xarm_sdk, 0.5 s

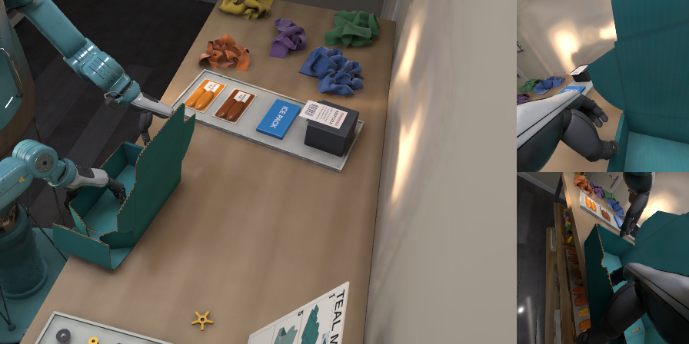R 396 -50 880, -3 -4 -100, 69 72 -5, 96, tips 16 -7 123, 22 106 124, 4 107 125. L 492 127 951, 24 -30 -92, -78 -62 0, 39, tips 17 -20 124, 21 -74 125, 4 -74 125. Base. Camera 960 -745 1883, -17 67 -72, 95 31 7
right.set_servo_cartesian([396.4, -49.9, 880.3, -177.0, 0.4, 136.5])
right.set_gripper_position(850)
right.move_thumb(15.9, -7.1, 122.5)
right.move_index(21.5, 106.2, 124.0)
right.move_middle(3.8, 107.1, 125.5)
left.set_servo_cartesian([492.5, 127.0, 950.7, 179.9, -22.5, -51.5])
left.set_gripper_position(350)
left.move_thumb(17.0, -19.7, 124.2)
left.move_index(21.2, -74.3, 125.2)
left.move_middle(4.4, -74.0, 125.3)
base.move(0.0, 0.0, 0.0)

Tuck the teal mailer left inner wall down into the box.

right.set_servo_cartesian([396.4, -50.4, 873.4, -175.1, 0.0, 136.6])
right.move_thumb(15.4, -12.8, 123.2)
right.move_middle(4.1, 109.8, 125.3)
left.set_servo_cartesian([494.3, 127.1, 938.4, 179.9, -21.9, -51.3])
left.set_gripper_position(358)
left.move_thumb(13.2, -19.4, 124.1)
left.move_index(21.2, -74.4, 125.2)
left.move_middle(4.4, -74.1, 125.2)
base.move(0.2, 0.1, 0.0)
